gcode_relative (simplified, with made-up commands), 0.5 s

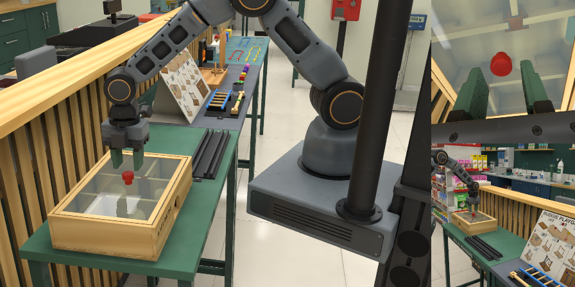R 450 290 141, 0 0 -100, -91 -41 0, 40. Base. Camera -223 924 600, 51 -76 -41, -83 -56 1

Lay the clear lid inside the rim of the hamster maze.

G91 G1 X-40.9 Y-18.6 Z71.1 A0.3 B-0.2 C0.0 S93.4
